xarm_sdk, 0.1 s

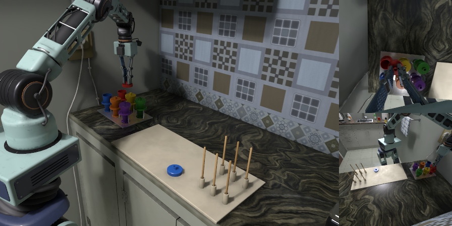R 644 118 164, -1 0 -100, 0 -100 0, 14. Base. Camera -378 -642 560, 81 41 -42, 46 -89 2
arm.set_servo_cartesian([644.5, 118.1, 164.1, 179.9, 0.3, 0.0])
arm.set_gripper_position(87)
base.move(0.0, 0.0, 0.0)

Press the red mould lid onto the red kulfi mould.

arm.set_servo_cartesian([644.8, 118.1, 163.6, 180.0, 0.2, 0.1])
arm.set_gripper_position(59)
base.move(0.1, 0.0, 0.0)
